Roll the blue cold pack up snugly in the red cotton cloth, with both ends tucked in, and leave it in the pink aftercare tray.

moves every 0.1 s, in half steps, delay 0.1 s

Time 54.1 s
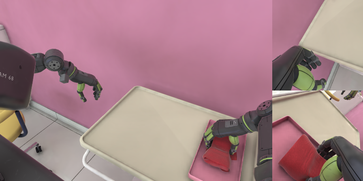C535 R578642363500600500407500537060t516501624i521577625m504575625r488572622l473572610e567596292 L454625415500600500407500462034t515478625i521429625m504429625r488428622l472426609e360581382

R510482493t500507500i500507500m500511500r500514500l499514500
R506460495t499500500i500514500m500517500r500519500l500517499
R500434491t500497500i500514500m501516500r500516499l500516497
R494418483m501508500
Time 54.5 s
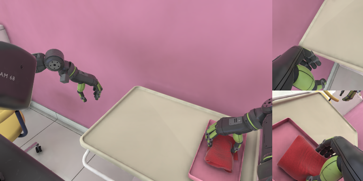C535 R580637361500600500407500537069t515504624i521588626m504588626r487588622l472588609e568594292 L454625415500600500407500462034t515478625i521429625m504429625r488428622l472426609e360581382

R485416467500504500500i500503500m500502500
R477424451500510500500r500501500e528480433
R473434442499510503500
R472440440499510503500
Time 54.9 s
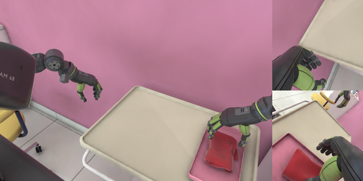C535 R577620354501600500409500541077t515501624i521593626m504593625r487594621l472594607e572589283 L454625415500600500407500462034t515478625i521429625m504429625r488428622l472426609e360581382

R473448448500508500500
R479458457500508500500
R484466466
R488474475499504503500
